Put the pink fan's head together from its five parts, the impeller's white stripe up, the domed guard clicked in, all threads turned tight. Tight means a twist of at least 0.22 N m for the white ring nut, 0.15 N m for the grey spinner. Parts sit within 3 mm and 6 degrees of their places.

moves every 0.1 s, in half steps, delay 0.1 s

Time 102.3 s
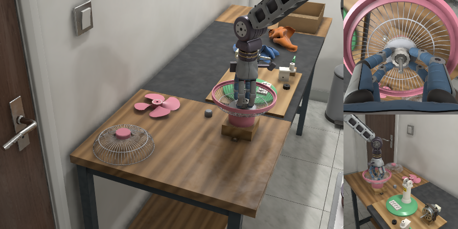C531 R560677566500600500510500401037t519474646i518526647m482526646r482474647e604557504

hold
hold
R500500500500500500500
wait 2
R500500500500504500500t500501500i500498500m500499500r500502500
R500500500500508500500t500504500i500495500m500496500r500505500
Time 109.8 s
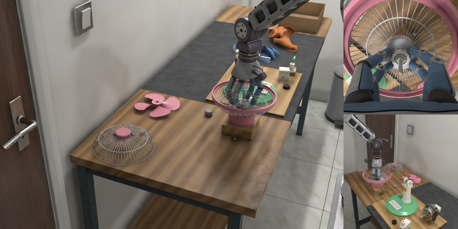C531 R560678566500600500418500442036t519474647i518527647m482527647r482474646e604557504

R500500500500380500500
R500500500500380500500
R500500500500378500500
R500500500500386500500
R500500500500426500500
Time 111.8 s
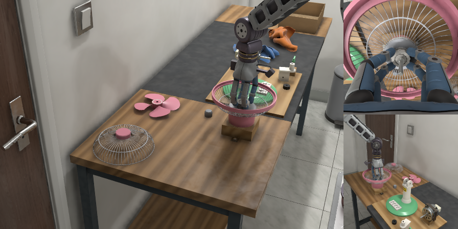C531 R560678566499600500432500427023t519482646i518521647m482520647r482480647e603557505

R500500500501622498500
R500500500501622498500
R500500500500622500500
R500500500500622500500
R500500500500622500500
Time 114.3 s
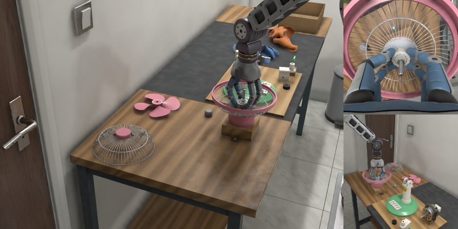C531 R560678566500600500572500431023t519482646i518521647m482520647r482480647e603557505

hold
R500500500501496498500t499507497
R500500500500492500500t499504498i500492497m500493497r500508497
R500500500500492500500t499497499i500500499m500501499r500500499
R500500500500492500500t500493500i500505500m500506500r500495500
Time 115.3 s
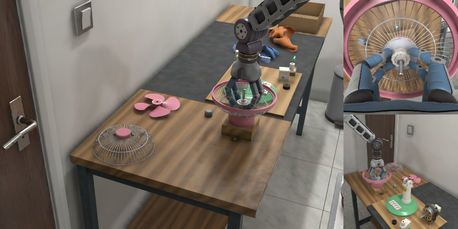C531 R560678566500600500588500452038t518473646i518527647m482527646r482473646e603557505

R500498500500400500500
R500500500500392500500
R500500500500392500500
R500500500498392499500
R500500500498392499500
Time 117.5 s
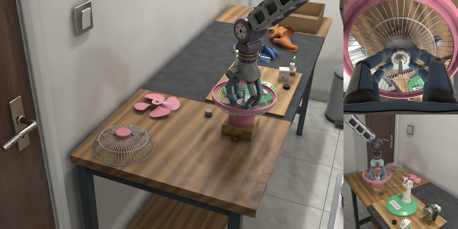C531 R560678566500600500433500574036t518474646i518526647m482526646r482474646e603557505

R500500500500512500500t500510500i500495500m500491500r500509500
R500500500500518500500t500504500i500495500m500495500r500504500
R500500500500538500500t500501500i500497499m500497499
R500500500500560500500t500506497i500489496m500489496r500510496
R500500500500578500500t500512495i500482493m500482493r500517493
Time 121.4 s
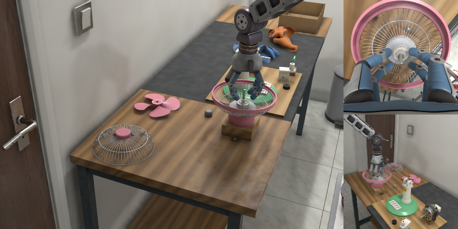C531 R559669566500600500599500512036t519474646i518526646m482526646r482474646e605555502

R440444531500448497500t500500501r500500501
R418466543501436498500t500500501
R397496554502422497500
R386518561504410498500
R381538564504402498500m500501501
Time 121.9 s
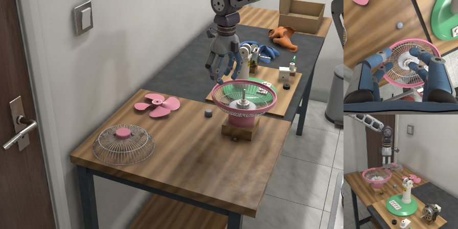C531 R537661578502600503573497569037t519473647i518526646m482526646r482473647e593563509

R383544561504398501500
R385552559504398501500
R386552561505402504500
R388556562505408504500
R392558560505416504500
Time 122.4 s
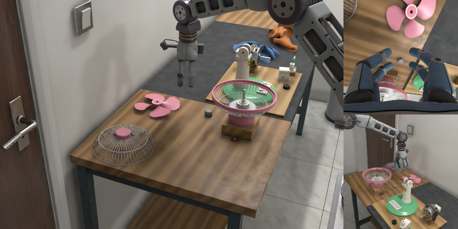C531 R511672592498600506502494600037t519473647i518526646m482527647r482473647e577581521

R397560557505430504500
R413556549502448504500
R440548534502470504500
R465532518
R484514508502498501500
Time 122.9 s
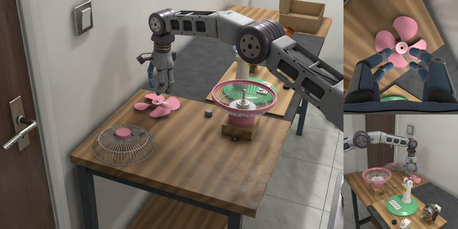C531 R489686604493600507457491590037t519473647i518526646m482527647r482473647e561615533

hold
hold
hold
hold
R500512500t500501500m500499500
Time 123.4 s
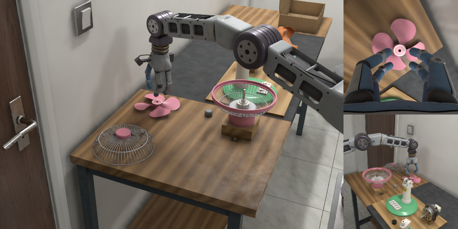C531 R488687604493600507457491590037t519473647i518526646m482527647r482473647e560617534

R500528500500498500500
R500548500500496500500
R499556502500496500500
R496550502
R496538502500498500500
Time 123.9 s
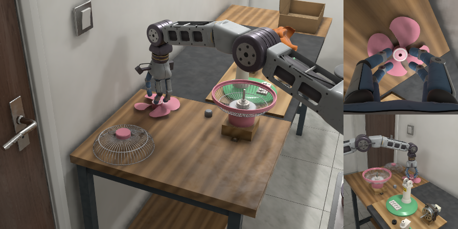C531 R488698604493600506455491589036t519474647i518526646m482527647r482473647e559621535

R499518502
hold
hold
hold
hold
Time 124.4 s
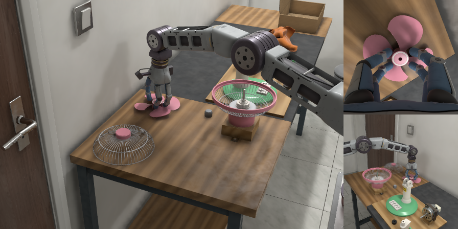C531 R488700605493600507454491588036t519474647i518526646m482527647r482473647e559622535

hold
Rt500504500i500497500m500496500r500504500
Rt500507500i500494500m500492500r500508500
Rt500510500i500490500m500489500r500510500
Rt500505500i500490500m500494500r500506500
Rt500505500i500495500m500494500r500506500
Rt500504499i500496499m500494498r500506498
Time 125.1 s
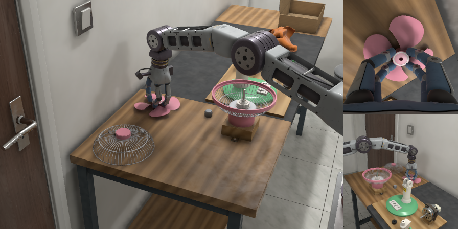C531 R488700605493600507454491588021t519482647i518519647m482519647r482481647e559622535

Rt500509497i500490496m500487495r500514495
Rt500514494i500482492m500480491r500520491
Rt500514494i500481492m500479491r500520491
Rt499511495i500484494m500483493r500517493
hold
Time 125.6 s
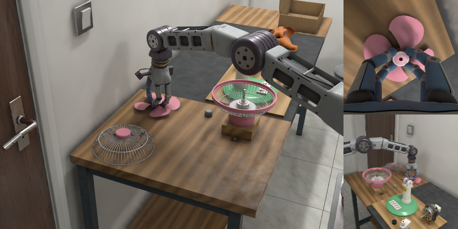C531 R488700605493600507454491588017t519485646i518518646m482516646r482483646e559622535

hold
R501482498
R504458495
R513420490
R524396483
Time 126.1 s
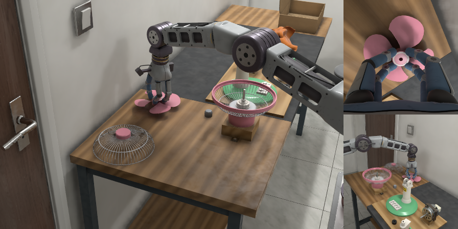C531 R489692604493600507454491588017t519484646i518518646m482516646r482483646e561616534

R543380475
R561386464
R581398455
R596416449t500512495i500483493m500482492r500519492
R609436443t500513495i500482492m500481492
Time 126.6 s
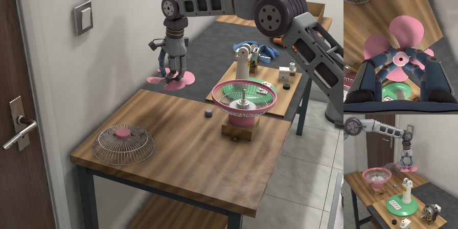C531 R503667596493599507454490588017t519484646i518518646m482516646r482483646e571591526

R615452438
R619468436
R623478437
R625484435
R623488434
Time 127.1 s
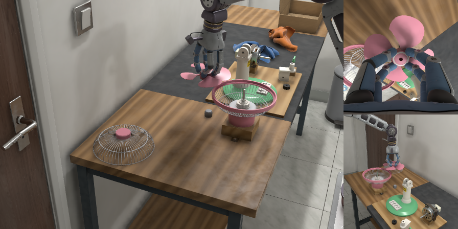C531 R536657578492599507454490588017t519485646i518518646m482516646r482483646e597559506

R619494436
R610502441
R578512459
R544518476
R516516492
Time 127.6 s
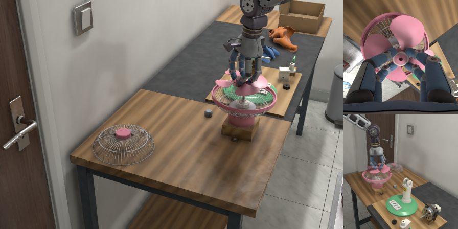C531 R559658566493599507454490588017t519485646i518518646m482516646r482483646e612550493

R507506498
hold
hold
hold
hold
hold
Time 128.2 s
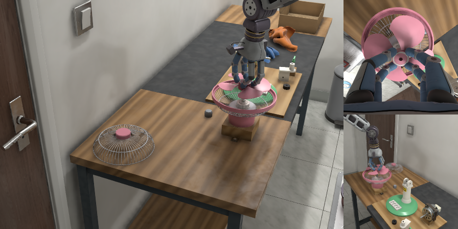C531 R560659566493600507454491588017t520485646i518518646m482516646r482483646e612550493

R498502499
R498506499
R500510500
R502510501t498513494i501482493m501483493r501519492
R500510500
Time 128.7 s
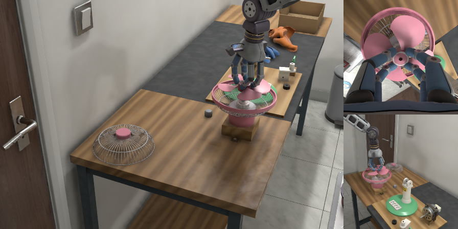C531 R559660566493600507454491588017t520485646i518518646m482515646r482484646e611551494

R500514500
R500500500
hold
hold
hold
hold
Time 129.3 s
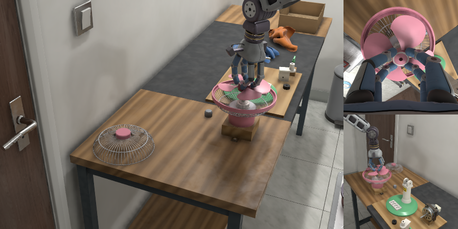C531 R560660566493600507454491589016t519485646i518518646m482515646r482484646e612551494

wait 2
R503502500i501482493m501483493r501518493
R502502501i501482493m501483493r501518493
R500502503i501482493m501483493r501518493
Ri501481493m501483493r501518493
R496500502i501481493m501483493r501519493
R496500499i501481493m501483493r501519493
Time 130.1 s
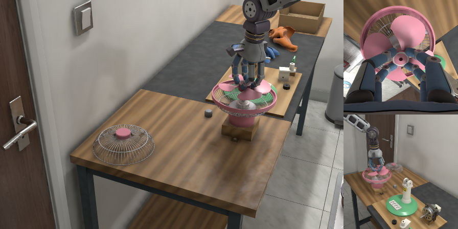C531 R560660566493600507454491589016t519485646i518518646m482515646r482484646e612551494

Ri501481492m501483493r501519492
R497502498499500502500i501481492m502483493r502519492
R500502497i502482493m502483493r502518492
R502502497i502482493m502483493r502518493
Ri502482493m502483493r502518493
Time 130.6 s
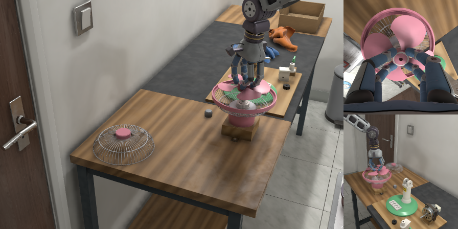C531 R559660565493600506454491589016t519485646i518518646m482515646r482484646e612551494

R503502500i502482493m502483493r502518493
R503502502t498512495i502482493m502483493r502518493
R502502501i502482493m502483493r502518493
R499502502i502482493m502483493r502518493
R497502500i502481493m502483493r502518493
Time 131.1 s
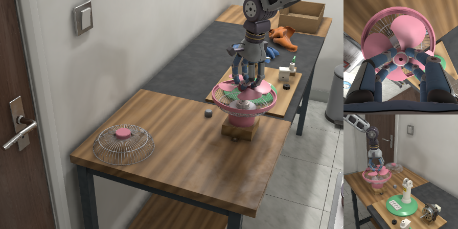C531 R560660566493600506454491589017t519485646i518518646m482515646r482484646e612551494

Ri502481492m502483493r502518492
Ri502481492m502483493r502518492
Ri502481492m502483493r502518492
Ri502482493m502483493r502518493
R499506502i502482493m502483493r502518493
R499512502i502481493m502483493r502518493
R500516500i502481493m502483493r502518493
R500500500i502481493m502483493r502518493
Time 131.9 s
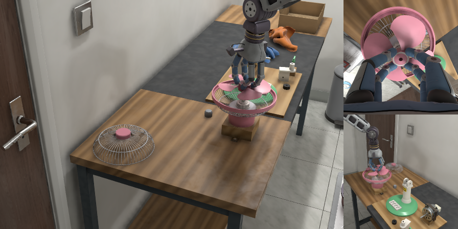C531 R560660566493600506454491589016t519485646i518518646m482515646r482484646e611551494

Rt499512495i500482493m500482492r500519492
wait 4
R500502500
hold
hold
R500502503
R498502503
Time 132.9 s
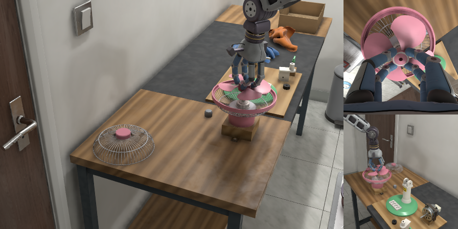C531 R560660566493600506454491589016t519485646i518518646m482515646r482484646e612551494

R496502502
R496502499
R496502499
R495502496
hold
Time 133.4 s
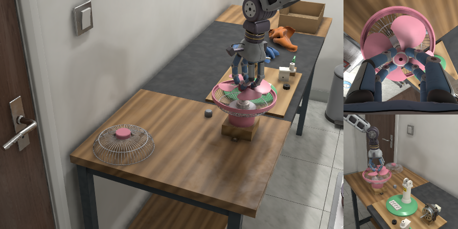C531 R560660566493600506454491589016t519485646i518517646m482515646r482484646e611551494

R498502496
R501502498
hold
R500502500
hold
R497502500
hold
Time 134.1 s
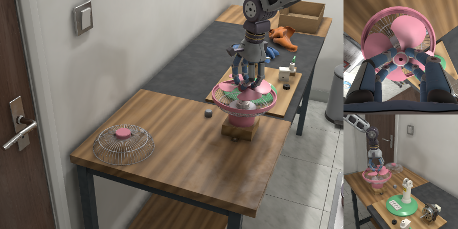C531 R560660566493600506454491589016t519485646i518517646m482515646r482484646e612551494

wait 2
R497504500
R497508500
R497514500
R498518499
R500500500500500500500
R498486499
hold
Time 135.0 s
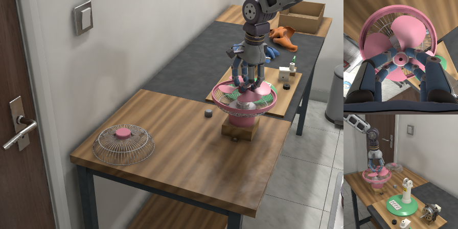C531 R560661566493600506454491589016t519485646i518517646m482515646r482484646e611551494

hold
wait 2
R502502501
R503504502
R500504503t499510496i500485495m500486495r500516494
R498502503t499508497i500488496m500489496r500513495
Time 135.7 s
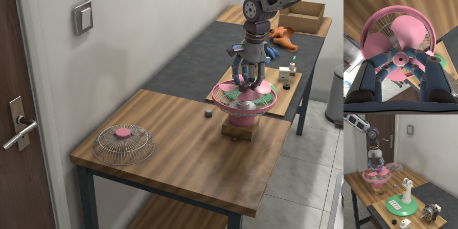C531 R560661566493600506454491589016t519485646i518517646m482515646r482484646e611551494

R493500502
R493498499
R494500498t499510496i501486494m501486494r501516494
R494500495t499512495i501484493m501484493r501518493
R497500495t499513494i501482492m501483492r501520492
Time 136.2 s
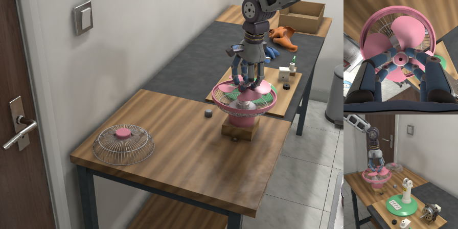C531 R560661566494600506455492589017t519485646i518517646m482515646r482483646e611551494

R499498494m501483493
R501498496i501483493m501483493
R502498497t499512495m501483493r501519492
R502500501
R502500501
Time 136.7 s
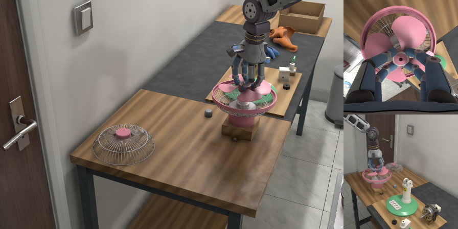C531 R560661566493600507454491589016t519485646i518517646m482515646r482484646e612551494

R499500502
R497498500t499510496i501485495m501486495r501516494
R496500499i501485495m501486495r501516494
Rt499511495i501484494m501485494r501517493
Rt499512495i501482492m501482493r501519492
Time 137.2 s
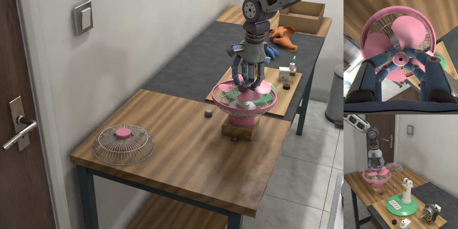C531 R560661566493600506455491589016t520485646i518517646m482515646r482483646e611551494

Ri501482492m501482493r501519492
Ri501482493m501483493r501519492
R498504499i501483493m501483493r501519492
R498508499
R498512499
R498514499
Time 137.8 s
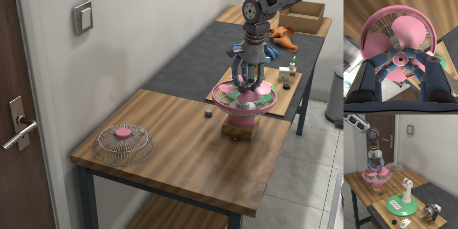C531 R560662566493600507454491589016t520485646i518517646m482515646r482483646e611551494

R498514499
R498512499
R498512499
R498512499
R498514499
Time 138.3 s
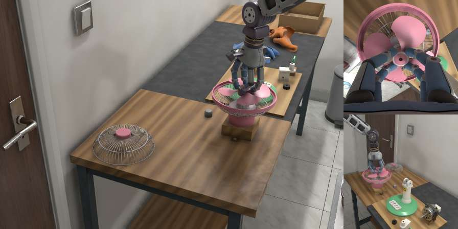C531 R560665566493600507454491589016t520485646i518517646m482515646r482483646e610552496

R498514499
R498514499
R498512499
R498512499t498512495i501482493m501483493r501519492
R498514499
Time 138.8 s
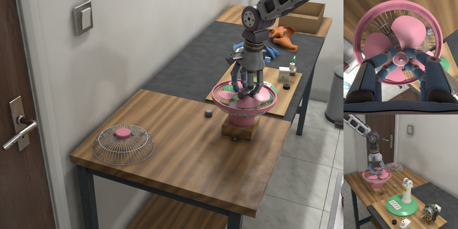C531 R560668566493600506454491589016t519485646i518517646m482515646r482483646e609552497

R498514499
R498512499i501482493m501483493r501519492
R498508499i501482493m501483493r501519492
Ri501482493m501483493r501519492
R498500499i501482493m501483493r501519492
Ri501482493m501483493r501519492
Ri501482493m501483493r501519492
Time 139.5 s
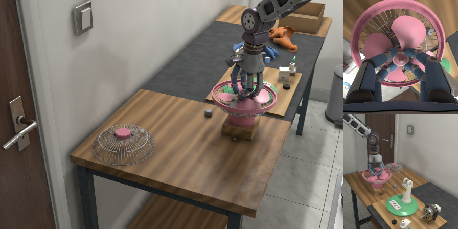C531 R560669566493600506454491589016t519485646i518517646m482515646r482484646e609553498

Ri501482493m501483493r501519492
Ri501482493m501483493r501519492
Ri501482493m501483493r501519492
Rt499507497i501490496m501490496r501511496
R498500499t500501500i500499500m500499500r500501500
R498498499t500499500i500501500m500501500r500499500
hold
R498496499t500499500r500499500
R498486499t500499500i500500499m500500499
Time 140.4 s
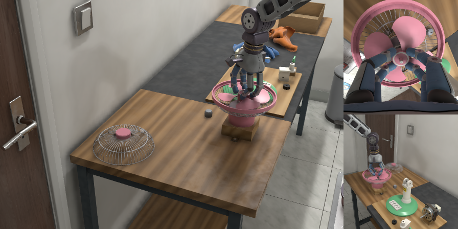C531 R560669566493600506454491589020t520483646i518520646m482518646r482481646e609552497

R497474500500502500500t500495500i500504500m500504500r500496500
R495464503501506496500t499491500i500507500m500507500r500493500
R480460512503514490500t499493500m500507500r500493500
R457462529505526481500i500502500m500504500r500497500
R432474548504540472500
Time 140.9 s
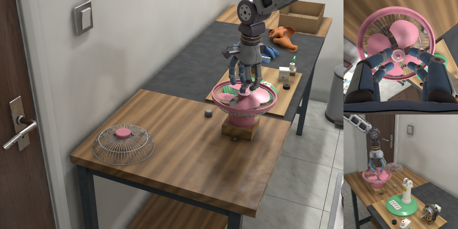C531 R556660568500600508463492593035t519475646i518526646m482525646r482474646e607553497

R412494563503552464500
R406512568501558460500
R414526564498554463500
R426532559496548466500
R438548553495540473500
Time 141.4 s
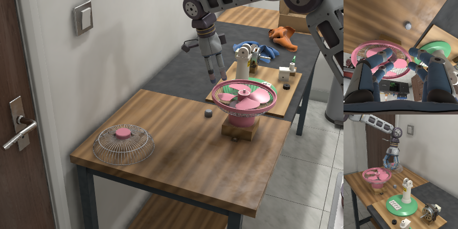C531 R537662582531595501502498600034t519475646i518525646m482525646r482475646e584571514

R449572549494530478500
R472590539496520486500
R497604523498510493500
R515588510
R519564502
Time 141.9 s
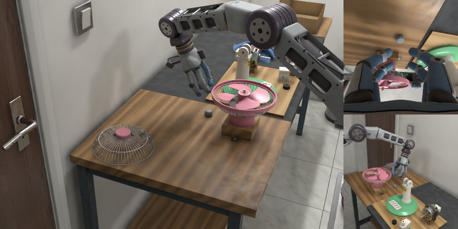C531 R531684591543590490522500598034t519475646i518525646m482525646r482475646e567602531

R514534498
hold
hold
hold
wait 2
R504512498
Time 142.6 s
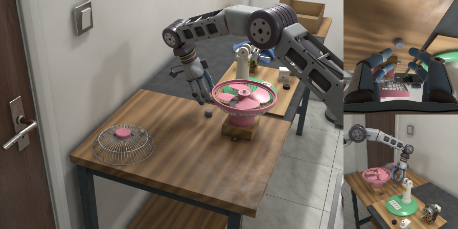C531 R532688591543590490522500598034t519475646i518525646m482525646r482475646e567602532

R509526495
R517544491
R523552490
R522548492
R517534495
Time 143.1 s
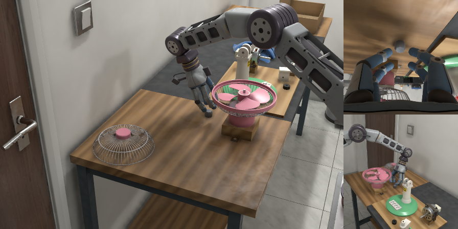C531 R535696590543590490522500598034t519475646i518525646m482525646r482475646e568601532

R507516498
R503506500
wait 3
Rt500503500i500498500m500497500r500503500
Rt500506500i500494500m500494500r500506500
Rt500509500i500491500m500491500r500509500
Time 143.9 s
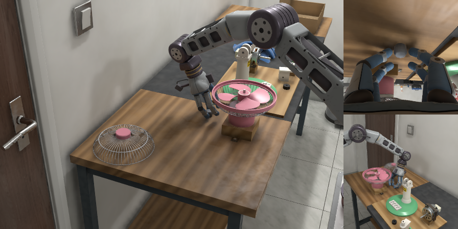C531 R537701589543590490522500598032t519476646i518524646m482524646r482476646e568601532

Rt500501500i500499500m500498500r500502500
Rt500506498i500491497m500491497r500509497
Rt500513495i500481492m500483493r500517493
Rt500517493i500475490m500478490r500522490
hold
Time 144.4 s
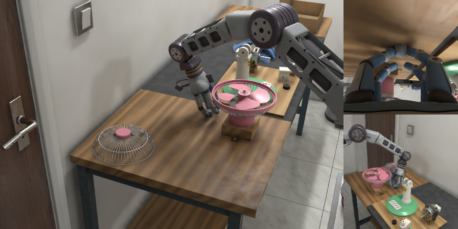C531 R537701589543590490522500598022t519481646i518519645m482508642r482492642e568601532

Rt500519492i500474490m500488495r500512495
Ri500475490
hold
hold
R493484502500496500500
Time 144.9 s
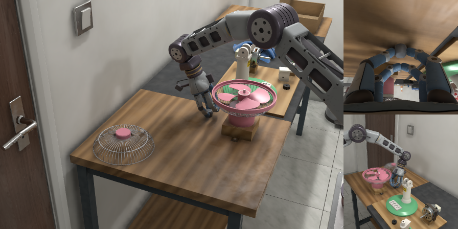C531 R537701589543590490522500598021t519482646i518519646m482505642r482494642e568601532

R485468506500490500500
R475444516500472500500
R469432527500450500500
R465426531500436500500
R467428532500428500500
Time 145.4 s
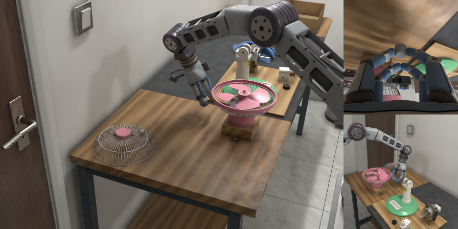C531 R531687594543590504491500600021t519482646i518519646m482505642r482494642e567598528

R471422533500414500500
R475412529500400500500
R489406514500390500500
R507410495500386500500
R533426468500386500500
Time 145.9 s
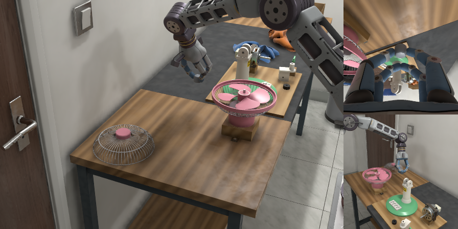C531 R526668600528590533424500565021t519482646i518519646m482505642r482494642e572584520

R554450448498390499500
R563468440498400499500
R559482442497410500500
R553488445499418502500
R551492451499428502500
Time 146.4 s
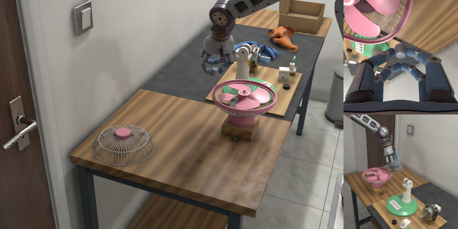C531 R539656587489590542403500475021t519482646i518519646m482505642r482494642e602555498

R546494455498436499500
R543496458498440499500
R545496456498442499500
R550500450500442500500
R552506447498442499500
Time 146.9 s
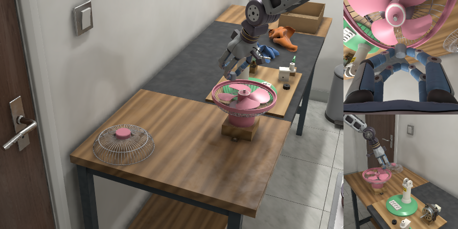C531 R551655575469590531429500430021t519482646i518519646m482505642r482494642e616548488

R542514457500452500500
R525522474500468500500
R513518487500482500500
hold
R500502500498498499500
